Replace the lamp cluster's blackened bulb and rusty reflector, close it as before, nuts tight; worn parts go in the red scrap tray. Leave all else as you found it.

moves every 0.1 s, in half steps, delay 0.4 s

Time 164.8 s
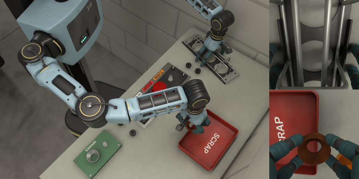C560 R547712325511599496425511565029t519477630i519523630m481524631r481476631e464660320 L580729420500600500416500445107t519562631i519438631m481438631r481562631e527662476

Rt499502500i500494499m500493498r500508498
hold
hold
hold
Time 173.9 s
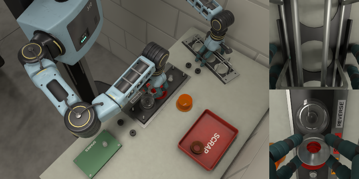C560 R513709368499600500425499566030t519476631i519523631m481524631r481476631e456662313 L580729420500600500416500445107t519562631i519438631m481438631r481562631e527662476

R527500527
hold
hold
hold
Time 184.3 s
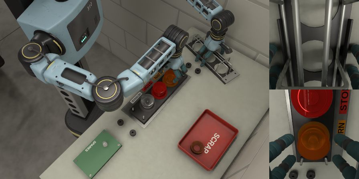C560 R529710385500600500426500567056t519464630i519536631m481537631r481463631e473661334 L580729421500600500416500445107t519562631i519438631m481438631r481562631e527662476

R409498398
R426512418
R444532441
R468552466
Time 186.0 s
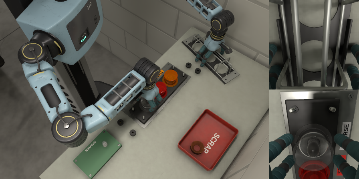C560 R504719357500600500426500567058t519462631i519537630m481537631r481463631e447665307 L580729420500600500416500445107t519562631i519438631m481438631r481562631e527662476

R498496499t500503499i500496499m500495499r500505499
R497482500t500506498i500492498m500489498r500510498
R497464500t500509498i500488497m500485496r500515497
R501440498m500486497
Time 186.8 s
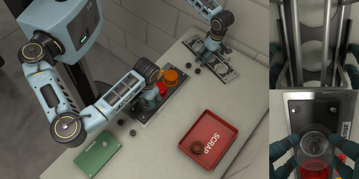C560 R504716356500600501425500566040t519472630i519529631m481530631r481471631e446664306 L580729420500600500416500445107t519562631i519438631m481438631r481562631e527662476

R571518440
R580544432498500499500
R579558429
R564570443
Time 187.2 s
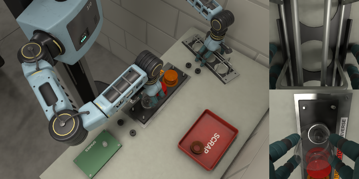C560 R507705354500600501425500566039t519473631i519529631m481530631r481471631e447660307 L580729420500600500416500445107t519562631i519438631m481438631r481562631e527662476

R544574460
R523566479
R507548490
R500528497
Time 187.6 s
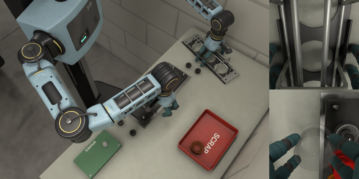C560 R520710344500600501425499566039t519473631i519529631m481530631r481471631e451661309 L580729420500600500416500445107t519562631i519438631m481438631r481562631e527662476

R497514500t499505499i500492498m500490498r500509498
R497508500t500502500i500497500m500497500r500503500
Rt500499500i500501500m500501500r500499500
Rt500497500i500503500m500503500r500497500
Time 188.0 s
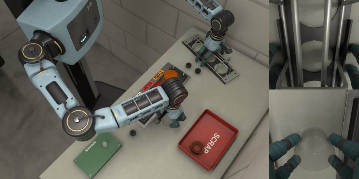C560 R526721338500600501425500566039t519473631i519529631m481530631r481471631e453665312 L580729420500600500416500445107t519562631i519438631m481438631r481562631e527662476

R499500502t500495500i500505500m500505500r500495500
Rt500491500i500508500m500508500r500492500
Rt500493500i500506500m500505500r500494500
Ri500503500m500502500r500497500
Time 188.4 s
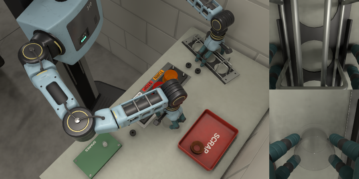C560 R526723338500600500425500566041t519472631i519530631m481531631r481470631e453666312 L580729420500600500416500445107t519562631i519438631m481438631r481562631e527662476

hold
R497488500
R497466500
R493446502500494500500t499512500i500488500m500488500r500512500
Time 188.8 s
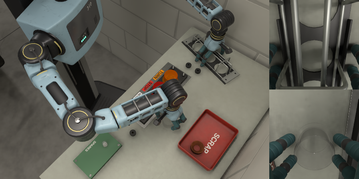C560 R526723338501600500425500566056t519464631i519536631m481537631r481464631e453666312 L580729420500600500416500445107t519562631i519438631m481438631r481562631e527662476

R488432509500484500500
R480434517500466500500t500511500i500489500m500488500r500511500
R468448526500446500500t500503499i500495499m500495499r500505499
R458468534499430502500t500502500i500497500m500497500r500503500
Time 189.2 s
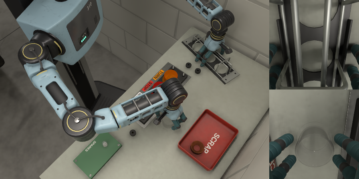C560 R526721338501600500425500566057t519463631i519536631m481537631r481463631e453666311 L580729420500600500416500445107t519562631i519438631m481438631r481562631e527662476

R454482538499422502500t500503500i500496499m500495499r500505499
R452490539499418502500t500501500i500499500m500499500r500501500
R453492540500416500500t500502499i500496499m500495499r500505499e485494489
R453494540502416501500t500500501i500501501m500501501r500499501e485494489
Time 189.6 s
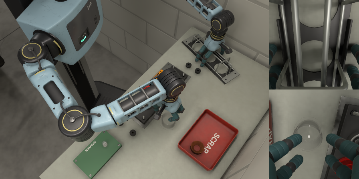C560 R522711341501600500413501549033t519475630i519525631m481525631r481475631e452662310 L580729420500600500416500445107t519562631i519438631m481438631r481562631e527662476

R452494542502416501500t500499501i500501501
R450494541500416503500
R450494541500416500500m500501500r500499500
R453498537500418500500
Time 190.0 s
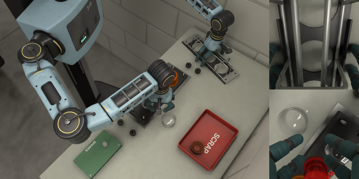C560 R515709348501600500400501504028t519477630i519522630m481522631r481478630e450661308 L580729420500600500416500445107t519562631i519438631m481438631r481562631e527662476

R456506537500422500500
R462522532500434500500
R472540524500450500500
R482552514502470501500
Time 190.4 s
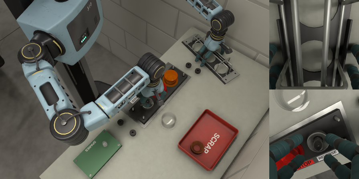C560 R507708354501600500409501457031t519476631i519524631m481523631r481477631e448660307 L580729420500600500416500445107t519562631i519438631m481438631r481562631e527663476

R490554507
R495542504
R497524500500498500500
hold
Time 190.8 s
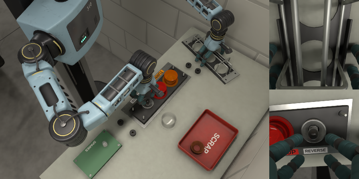C560 R502712359501600500431500428031t519476631i519524631m481523631r481477631e447662306 L580729420500600500416500445107t519562631i519438631m481438631r481562631e527663476

hold
hold
R499498502500502500500t500507500i500494500m500495500r500506500
R499500502500504500500t500511500i500489500r500510500
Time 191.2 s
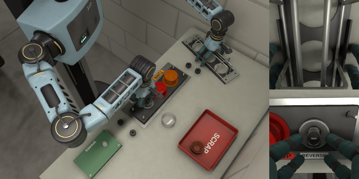C560 R501719360500600500434500425031t519476631i519524631m481523631r481477631e446665307 L580729420500600500416500445107t519562631i519438631m481438631r481562631e527663476

Rt500506500i500495500m500495500r500505500
R497502500500500500500t500503500i500494500m500495500r500505500
R497504500t500500499i500499500m500495500r500504500
Rt500506498i500493498m500494498r500507498
Rt500516494i500479490m500481491r500519491
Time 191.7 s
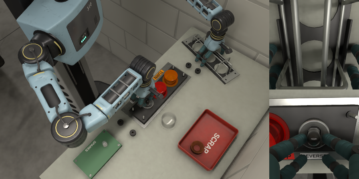C560 R501719360500600500433500426018t519483632i519517631m481520631r481483631e446665307 L580729420500600500416500445107t519562631i519438631m481438631r481562631e527663476

Rt500523489i500468481m500471483r500529482
Rt500523488i500467480
Rt500520490i500470483m500482489r500518489
Rt500514494i500478489m500490495r500510495
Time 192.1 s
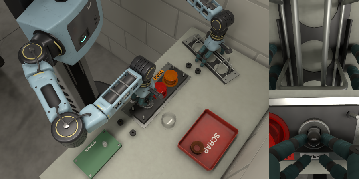C560 R501720360500600500433500425015t519484631i519516631m481513630r481489630e446665307 L580729420500600500416500445107t519562631i519438631m481438631r481562631e527663476

Rt500508498i500487495m500498500r500501500
Rt500511496i500483493m500494498r500505498
Rt500512495i500482492m500493496r500507496
Rm500493496r500507496
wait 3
R498494499
R498490499t500513495i500481491m500492496r500508496
R498486499
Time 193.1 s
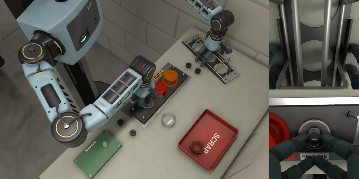C560 R501720360500600500433500425014t518485631i519515631m481507627r481495627e446665307 L580729420500600500416500445107t519562631i519438631m481438631r481562631e527663476

R498482499t500515494i500477489m500488494r500512494
R498478499t500518492i500473486m500485492r500515492
R497474500t500520490i500470483m500482489r500518489
R497474500498500499500t500515494i500478490m500489495r500510495
R500466500t500511496i500482492m500494497r500506497
R508450496i500481492m500493497
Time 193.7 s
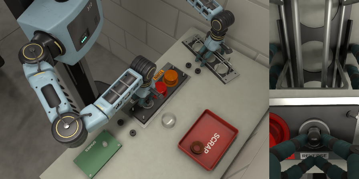C560 R501718360500600501433500425013t518485631i519515631m481507627r481495627e446665307 L580729420500600500416500445107t519562631i519438631m481438631r481562631e527663476

R517440490500500497500
R539448477499500494500
R563468465498500493500
R591492450497500490500
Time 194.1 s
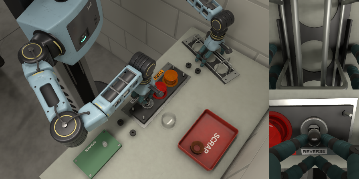C560 R501713360500600500433500425013t518485631i519515631m481507627r481495627e446663306 L580729420500600500416500445107t519562631i519438631m481438631r481562631e527663476

R612508438497500488500t500513495i500480491m500492496r500508496
R624518432496500485500t500515494i500476489m500488494r500511494e535500526
R629520429495500484500t500517493i500473486m500485492r500515492e541498532
R630522427494498481500t500520491i500470483m500482489r500518489
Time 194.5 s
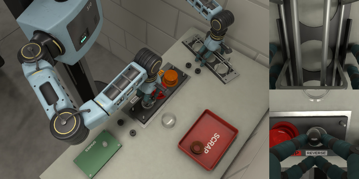C560 R509706356503600499433501425013t518485631i519515631m481507627r481495627e448660307 L580729420500600500416500445107t519562631i519438631m481438631r481562631e527663476

R630520427494498481500t500522489i500467480m500480487r500520486
R628520427494500481500t500523488i500465478m500477485r500522485
R618520433495500484500
R599516443495500486500
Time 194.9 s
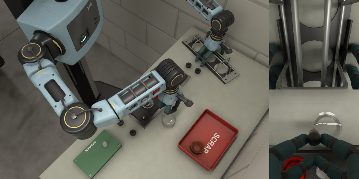C560 R529709345509600498434505425013t518486631i519515631m481506627r481496627e454659311 L580729420500600500416500445107t519562631i519438631m481438631r481562631e527662476

R574512457497500488500r500522485
R543506475m500477485
Ri499464477
hold
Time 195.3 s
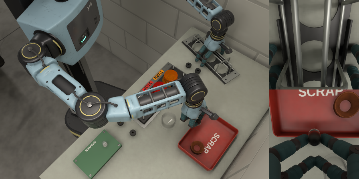C560 R550712333517598496434509425012t518486630i519515631m481506627r481496627e464660320 L580729420500600500416500445107t519562631i519438631m481438631r481562631e527662476

R498500499497500498500t501518492i499471484m500484491r500516491
R497500500t501512495i499479490m500492496r500507496
Rt500510497i499482492m500495498r500505498
Ri499482492m500494497
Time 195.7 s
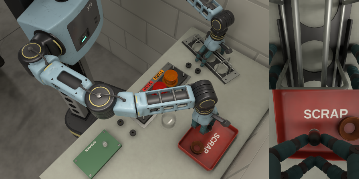C560 R558713328521598495435511425012t518486630i519515631m481506627r481496627e469660327 L580729420500600500416500445107t519562631i519438631m481438631r481562631e527662476

R501502508500500497500t500511496i499482492r500506497
R510508520500500493500
R524516538499500487500
R535522553500500483500t500511496i499483492m500495497r500505497
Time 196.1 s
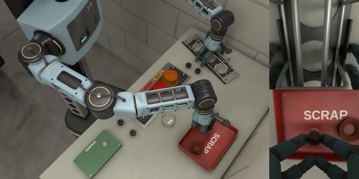C560 R558713328522597494435510425013t519485631i519515631m481507628r481495627e469660327 L580729420500600500416500445107t519562631i519438631m481438631r481562631e527662476

R537530554501498481500
R530538544501498486500i499482492m500493497r500507497
R517542527500500490500t500514494i499478490m500490495r500510495
R505538514499500494500t500517492i499474486m500486492r500514492
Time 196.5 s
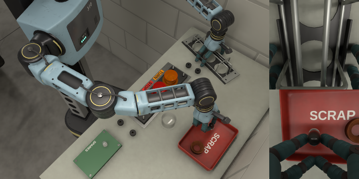C560 R561715332526596494435513425014t519485631i519515631m481507628r481495627e470661328 L580729420500600500416500445107t519562631i519438631m481438631r481562631e527662476

R499528504t500509497i500486495m500493497r500507497
R497516500t500499500i500501500m500501500r500499500
Rt500497500i500502500m500503500r500497500
Rt500495500i500504500m500504500r500495500
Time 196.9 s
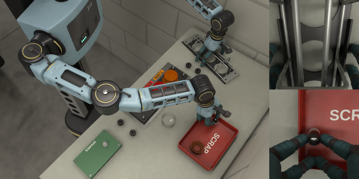C560 R566721339533594494437517424013t519485631i519515631m481507627r481495627e472664332 L580729420500600500416500445107t519562631i519438631m481438631r481562631e527662476

Rt500492500i500507499m500509501r500489501
Ri500507500m500511503r500487503
Rt500494500i500504500m500510503r500489503
Rt500496500m500507502r500492502
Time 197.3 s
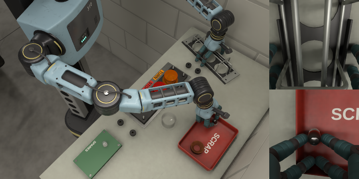C560 R567724339534594494437518424018t519483631i519517631m481509627r481493627e472666333 L580729420500600500416500445107t519562631i519438631m481438631r481562631e527662476

Rm500505501
Rt500500501r500497501
Rt500499500
Rt500504499i500494499m500494499r500505499
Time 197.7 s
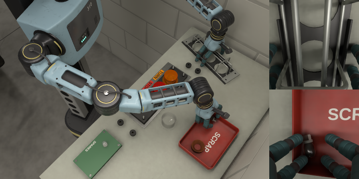C560 R567724339534594494437518424031t519476631i519523631m481519630r481481630e472666333 L580729420500600500416500445107t519562631i519438631m481438631r481562631e527662476

Rt500502499i500500501m500501500r500498500
Rt500502500i500501500
Rm500503501r500497501
hold
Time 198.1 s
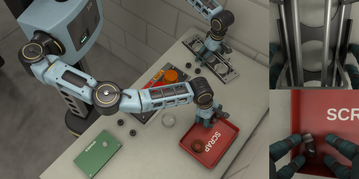C560 R567724339534594494437518424033t519474631i519523631m481523631r481478631e472666333 L580729420500600500416500445107t519562631i519438631m481438631r481562631e527662476

hold
hold
hold
hold
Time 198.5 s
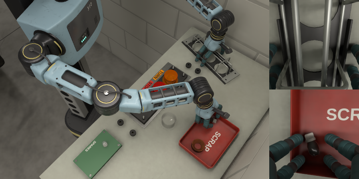C560 R567724339534594494437518424030t519477631i519523631m481523631r481477631e472666333 L580729420500600500416500445107t519562631i519438631m481438631r481562631e527662476

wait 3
R497496500
R497476500
R494452501
R484434498
R468428494502500501500
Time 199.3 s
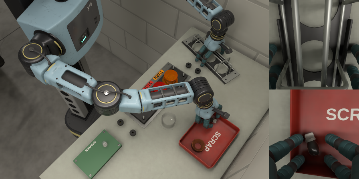C560 R567724339534594494437518424030t519477631i519524631m481523631r481477631e472666333 L580729420500600500416500445107t519562631i519438631m481438631r481562631e527662476

R438446487501500506500
R407466481503500510500
R377486475503500512500
R355496471502500514500
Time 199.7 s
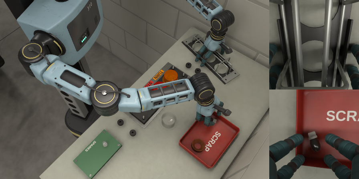C560 R566717339534594494437518424030t519477631i519524631m481523631r481477631e471663331 L580729420500600500416500445107t519562631i519438631m481438631r481562631e527662476

R343502467504500515500
R338504468503500517500
R338504468504500518500
R339502469504500518500
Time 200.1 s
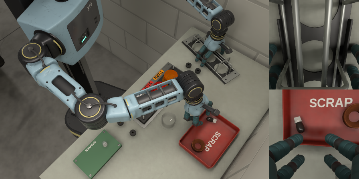C560 R551712336530595495436516425030t519477631i519524631m481523631r481477631e463661319 L580729420500600500416500445107t519562631i519438631m481438631r481562631e527662476

R340502467504500518500
R339502469503500517500
R339504469503500517500
R339502469501500518500
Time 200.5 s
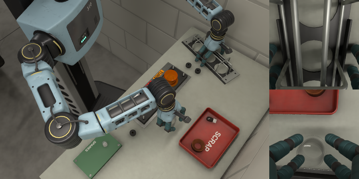C560 R525712331523597496435512425030t519477631i519524631m481523631r481477631e444661305 L580729420500600500416500445107t519562631i519438631m481438631r481562631e527662476

R341502470503500520500
R342502468504500518500
R345504471504500518500
R352502471503500517500
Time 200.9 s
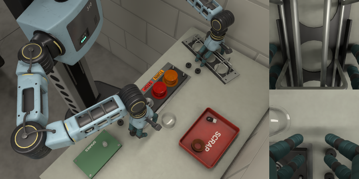C560 R502712326516599497435509425030t519477631i519524631m481523631r481477631e423660298 L580729420500600500416500445107t519562631i519438631m481438631r481562631e527662476

R375502478502500514500
R404500482502500511500
R443500490
R471500496
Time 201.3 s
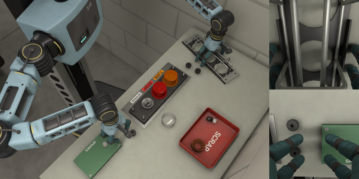C560 R473713321507600499434504425030t519477631i519524631m481523631r481477631e399657298 L580729420500600500416500445107t519562631i519438631m481438631r481562631e527663476

hold
hold
hold
R502512501
